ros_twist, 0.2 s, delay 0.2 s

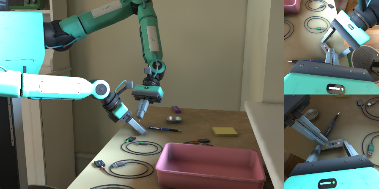R 546 374 21, 19 66 -72, 96 -28 0, 80. L 530 393 59, 36 -60 -72, -87 -50 -1, 1. Camera 1492 -207 392, -82 52 -22, 54 84 0

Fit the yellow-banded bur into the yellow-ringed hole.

right_twist: {linear: {x: 0.000, y: 0.000, z: 0.000}, angular: {x: 0.00, y: 0.00, z: 0.00}}
right_gripper: {position: 0.070}
left_twist: {linear: {x: 0.006, y: -0.002, z: -0.017}, angular: {x: 0.00, y: 0.00, z: 0.00}}
left_gripper: {position: 0.000}
